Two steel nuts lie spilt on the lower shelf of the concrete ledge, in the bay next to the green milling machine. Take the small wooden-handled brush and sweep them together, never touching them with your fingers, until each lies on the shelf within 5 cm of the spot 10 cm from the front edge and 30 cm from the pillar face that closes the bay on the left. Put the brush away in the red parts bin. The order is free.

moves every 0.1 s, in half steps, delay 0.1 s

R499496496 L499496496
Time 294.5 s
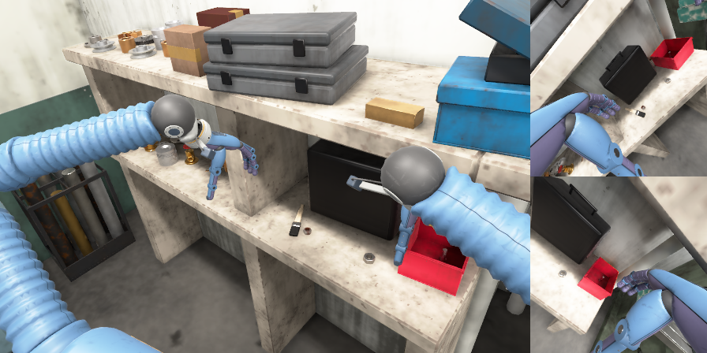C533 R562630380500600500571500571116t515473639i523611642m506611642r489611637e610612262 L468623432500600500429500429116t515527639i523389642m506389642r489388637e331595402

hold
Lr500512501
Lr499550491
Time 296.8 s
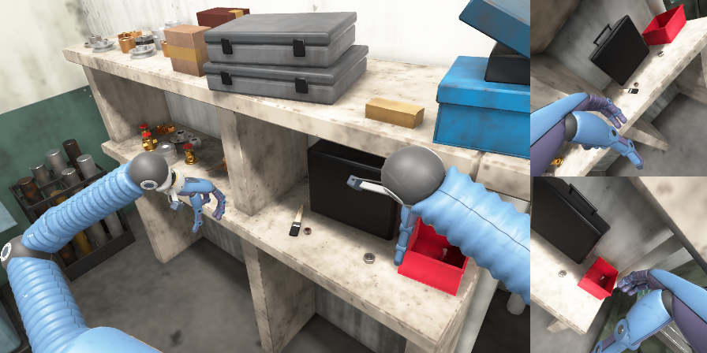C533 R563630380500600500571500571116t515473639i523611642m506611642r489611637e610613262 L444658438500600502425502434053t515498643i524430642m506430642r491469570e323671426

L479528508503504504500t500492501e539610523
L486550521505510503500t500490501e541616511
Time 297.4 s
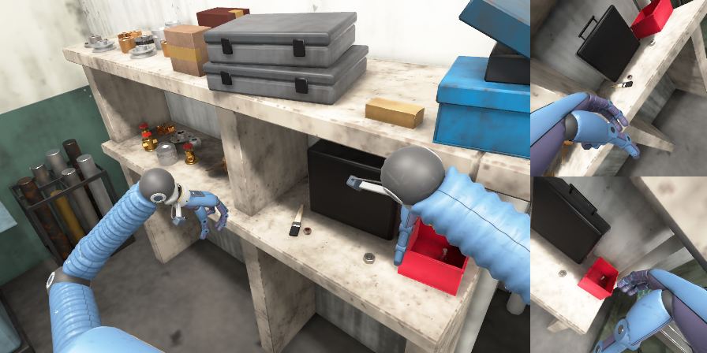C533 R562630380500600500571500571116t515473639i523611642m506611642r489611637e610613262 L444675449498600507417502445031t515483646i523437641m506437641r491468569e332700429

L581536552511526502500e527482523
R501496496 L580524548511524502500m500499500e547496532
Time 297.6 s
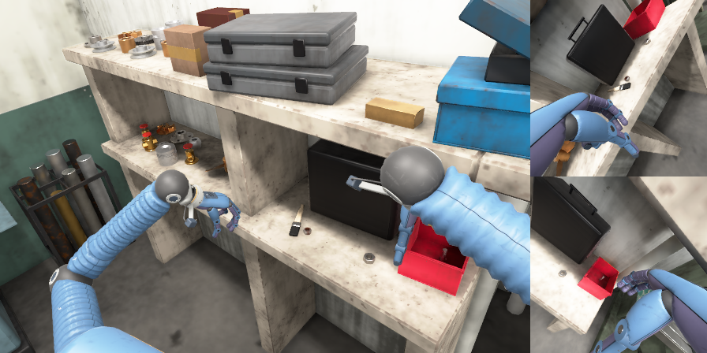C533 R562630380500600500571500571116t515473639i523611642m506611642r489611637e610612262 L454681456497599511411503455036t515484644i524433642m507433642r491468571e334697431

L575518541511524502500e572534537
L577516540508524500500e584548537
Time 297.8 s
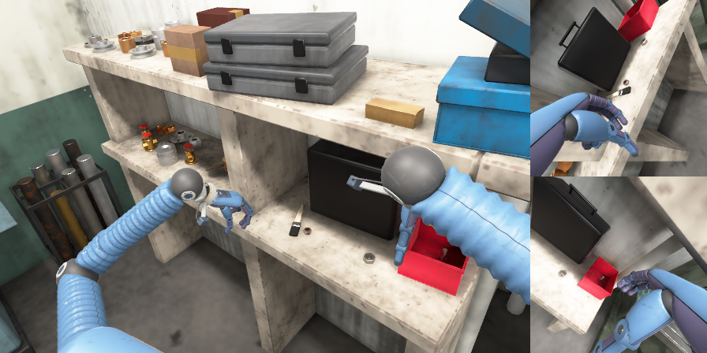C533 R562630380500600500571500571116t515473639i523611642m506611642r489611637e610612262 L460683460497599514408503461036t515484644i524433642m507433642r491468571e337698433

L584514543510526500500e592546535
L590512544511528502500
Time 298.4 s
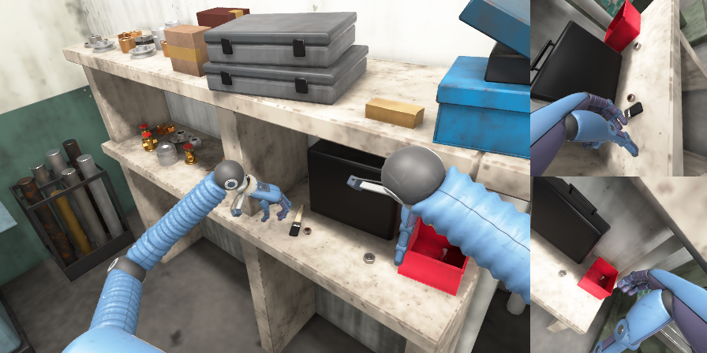C533 R563630380500600500571500571116t515473639i523611642m506611642r489611637e610612262 L492689477501597525400502493035t515483644i524433642m507433642r491468571e373710446

L585510539511524502500
L569510532508520500500
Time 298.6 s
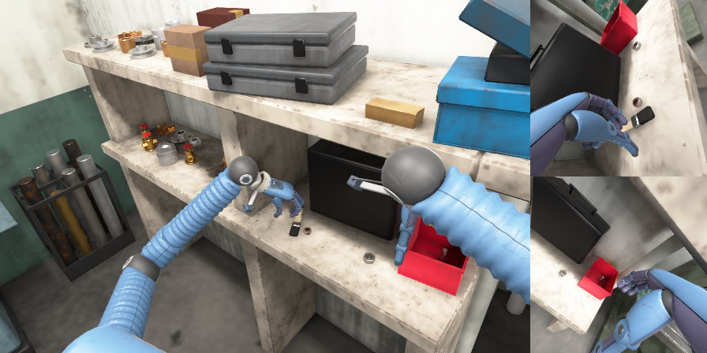C533 R563630380500600500571500571116t515473639i523611642m506611642r489611637e610612262 L501690482502596528400501502035t515483644i524433642m507433642r491468571e383712448

L547508524506514501500
L527506515504510501500
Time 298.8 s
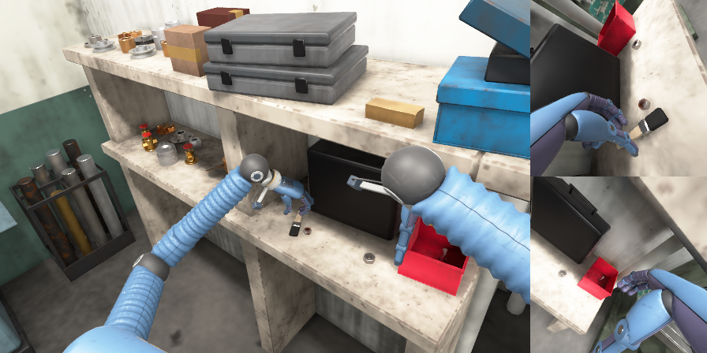C533 R563630380500600500571500571116t515473639i523611642m506611642r489611637e610612262 L506692484503596529400501507035t515483644i524433642m507433642r491468571e386712448

L511502504504504499500
L504498497
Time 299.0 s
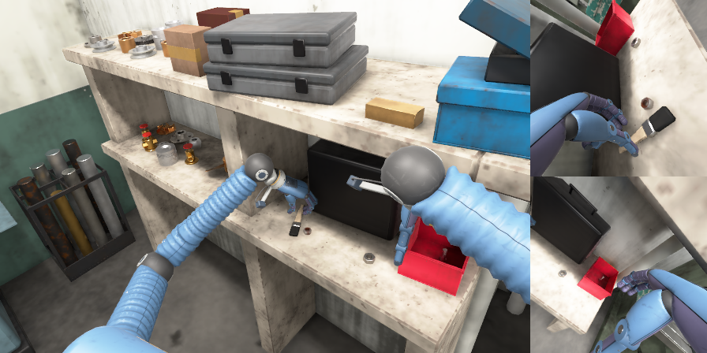C533 R562630380500600500571500571116t515473639i523611642m506611642r489611637e610612262 L508693486503595531400500510035t515483644i524433642m507433642r491468571e389712449

hold
L500494498
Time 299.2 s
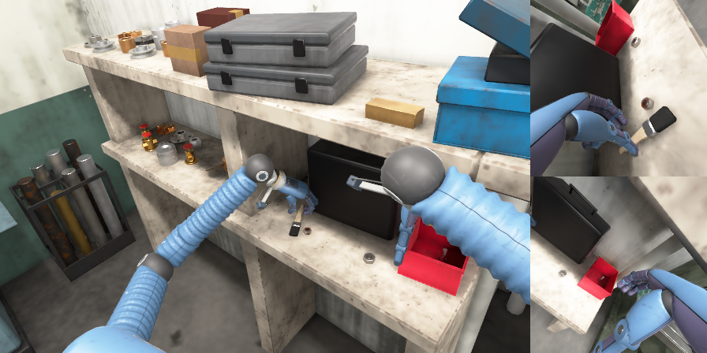C533 R562630380500600500571500571116t515473639i523611642m506611642r489611637e610612262 L509693486504595531400501510035t515483644i524433642m507433642r491468571e389712449

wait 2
L499494496
L499492494
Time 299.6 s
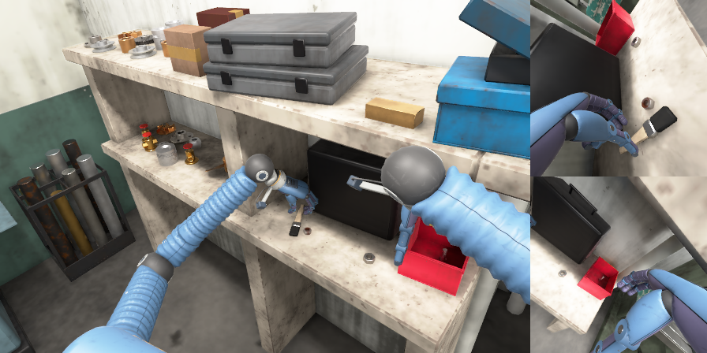C533 R562630380500600500571500571116t515473639i523611642m506611642r489611637e610612262 L509693486504595531400501510035t515483644i524433642m507433642r491468571e389712449

L499492494
hold
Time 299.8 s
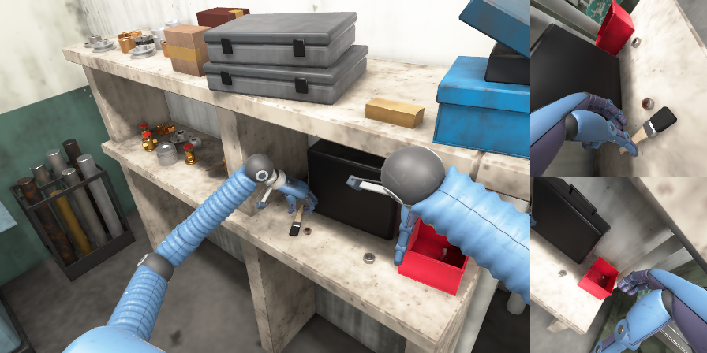C533 R562630380500600500571500571116t515473639i523611642m506611642r489611637e610612262 L508692486504595531400501510035t515483644i524433642m507433642r491468571e389712449

hold
L500506500
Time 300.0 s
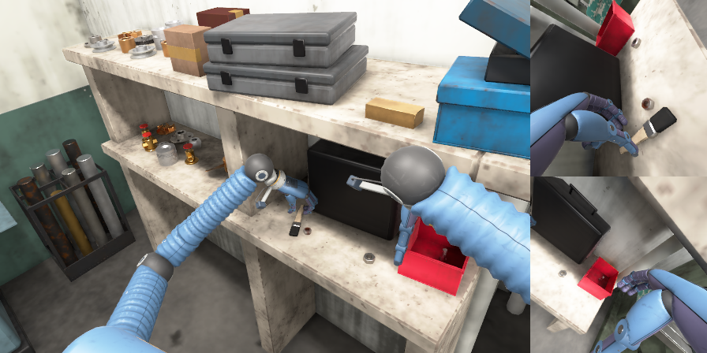C533 R562630380500600500571500571116t515473639i523611642m506611642r489611637e610612262 L508692485504595531400501510035t515483644i524433642m507433642r491468571e389712449

L500518502
L501526504
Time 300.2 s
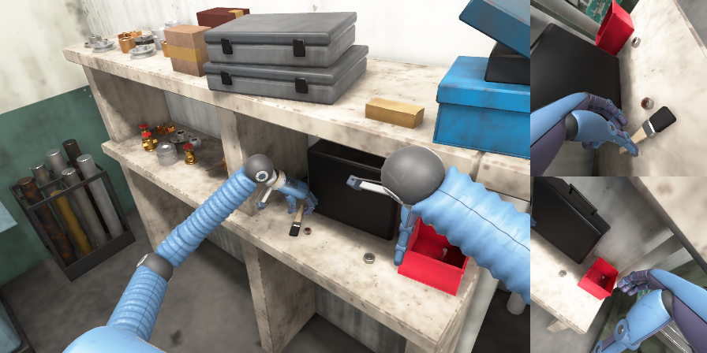C533 R562630380500600500571500571116t515473639i523611642m506611642r489611637e610612262 L508694486504595531400501510035t515483644i524433642m507433642r491468571e388713448

L501526504
L496518503496496499500
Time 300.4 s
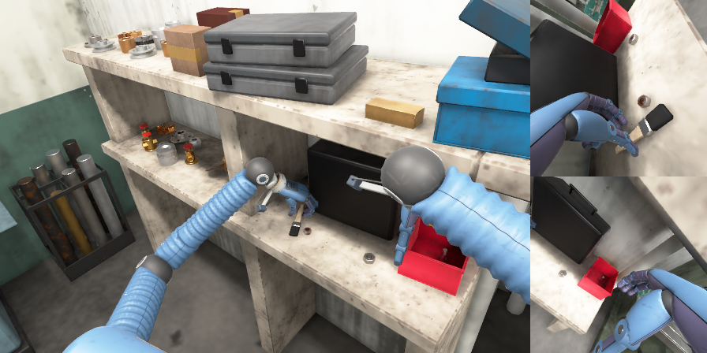C533 R562630380500600500571500571116t515473639i523611642m506611642r489611637e610612262 L508697487504595531400501510035t515483644i524433642m507433642r491468571e388714448

L490506502492490500500
L482498499487482498500
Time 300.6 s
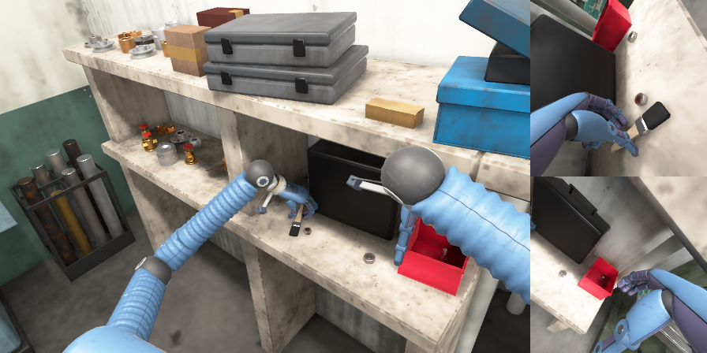C533 R562630380500600500571500571116t515473639i523611642m506611642r489611637e610612262 L508699487504596529400501507035t515483644i524433642m507433642r491468571e387715447

L475496497485476499500
L470494493483472497500
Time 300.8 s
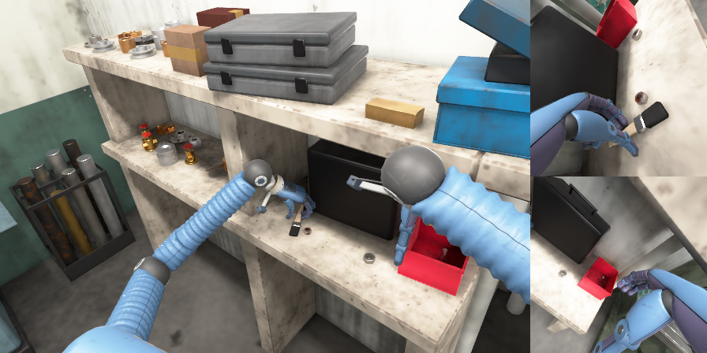C533 R562630380500600500571500571116t515473639i523611642m506611642r489611637e610612262 L506699487502597524400502500035t515483644i524433642m507433642r491468571e386715447

L469494490481472497500
L471494485481472497500
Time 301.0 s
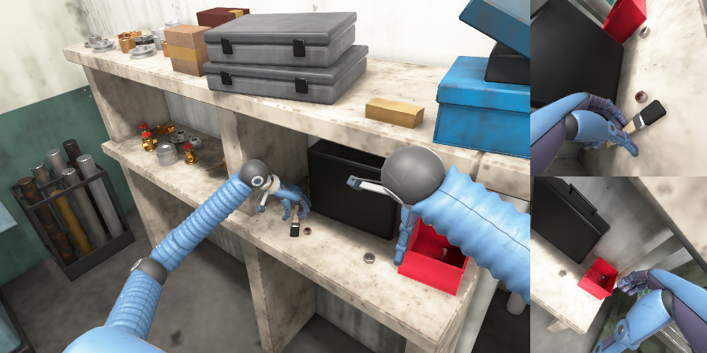C533 R562630380500600500571500571116t515473639i523611642m506611642r489611637e610612262 L502699486501599516401503487036t515483644i524433642m507433642r491468571e382715446

L472496483481472497500
L474496483483472497500
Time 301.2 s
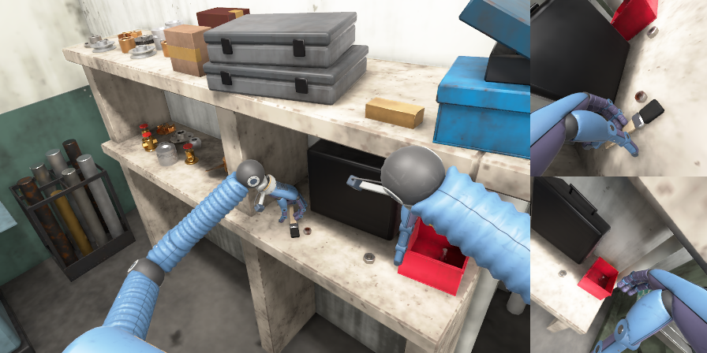C533 R562630380500600500571500571116t515473639i523611642m506611642r489611637e610612262 L499699484500600510403503476036t515483644i524432642m507433642r491468571e380716446

L478496482485476499500i500501500
L485496485488484500500
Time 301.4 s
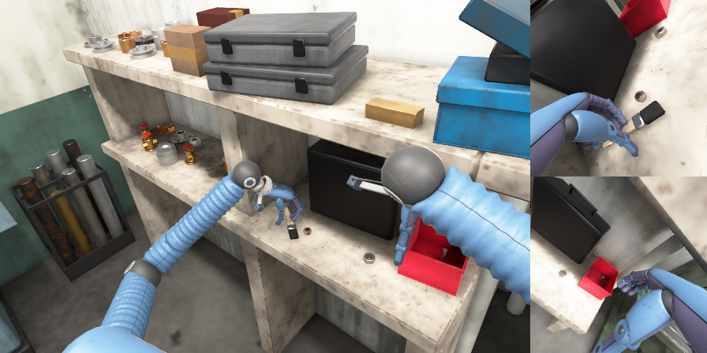C533 R562630380500600500571500571116t515473639i523611642m506611642r489611637e610612262 L497699482501600505405502469036t515483644i524432642m507433642r491468571e379716445

L492496489492490500500
L497498493
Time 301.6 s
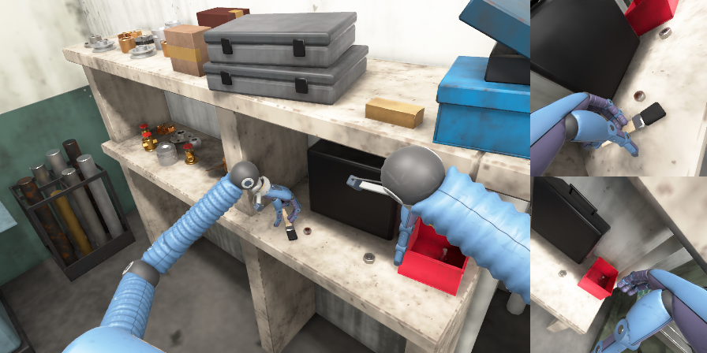C533 R562630380500600500571500571116t515473639i523611642m506611642r489611637e610612262 L495699481501600501407501464035t515483644i524433642m507433642r491468571e377716445

L499498494500498500500
hold
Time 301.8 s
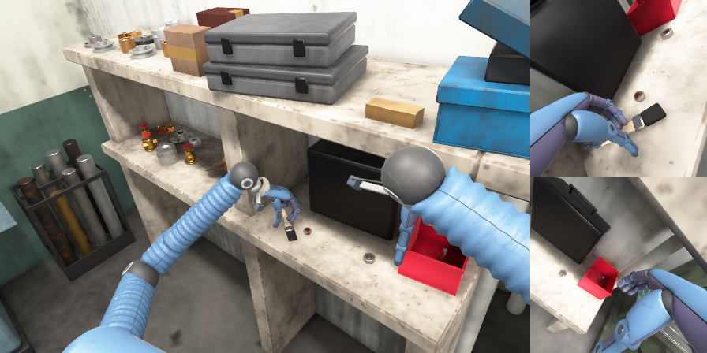C533 R562630380500600500571500571116t515473639i523611642m506611642r489611637e610612262 L495699480501600500407501462035t515483644i524433642m507433641r491468571e377716445

Lm500500501
L500496498
L502498500500502500500
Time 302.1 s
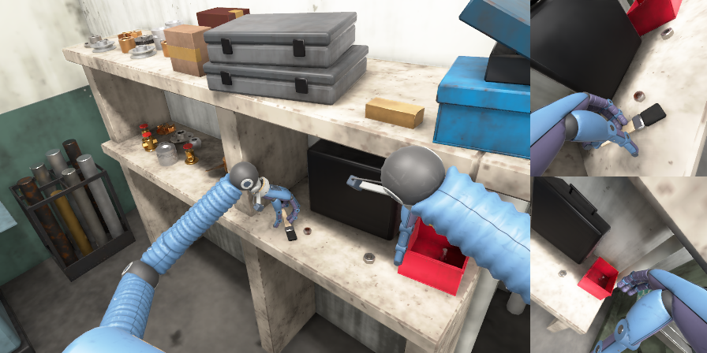C533 R562630380500600500571500571116t515473639i523611642m506611642r489611637e610612262 L495699480501600501407501462035t515483644i524433642m506433642r491468571e377716445

L505500503500508500500i500501500m499499501
L509500506500514500500
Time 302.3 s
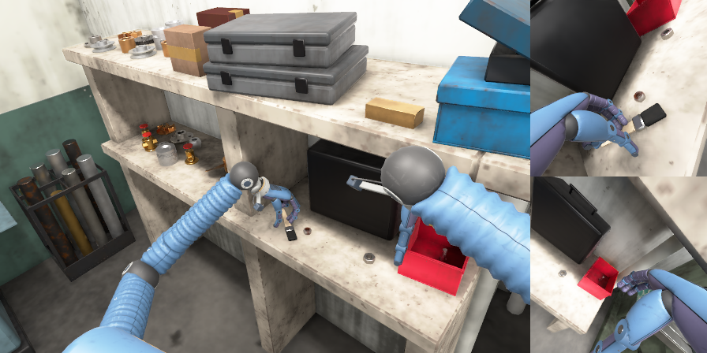C533 R562630380500600500571500571116t515473639i523611642m506611642r489611637e610612262 L495699481501600501407501465034t515483644i524433642m506435641r491468571e377716445

L512502510500518500500
L512506510500516502500m500497502
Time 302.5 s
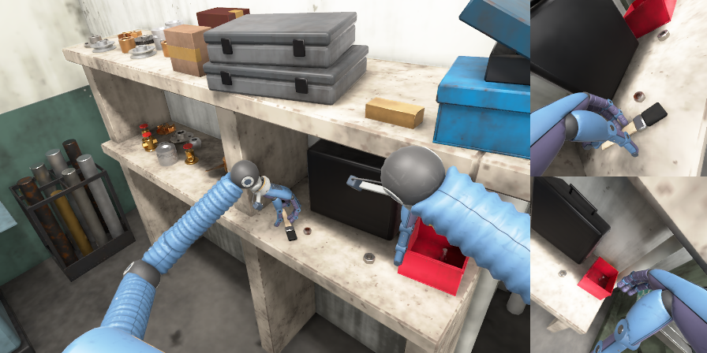C533 R562630380500600500571500571116t515473639i523611642m506611642r489611637e610612262 L497699482501600501404501470034t515483644i524433642m506436641r491468571e379716445

L511512506m500496502
L504510501500504500500t500496500i500503500m501504500
